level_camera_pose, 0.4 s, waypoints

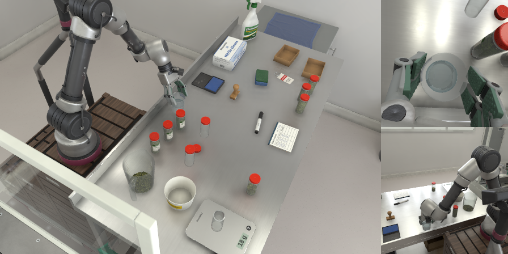R -24 1071 1096, 36 88 -31, -64 0 -76, 68. Camera 1154, 3 76 65, 100 -3 0
R494768524536588469436500424068

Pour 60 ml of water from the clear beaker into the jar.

R494768524537588469436500424061
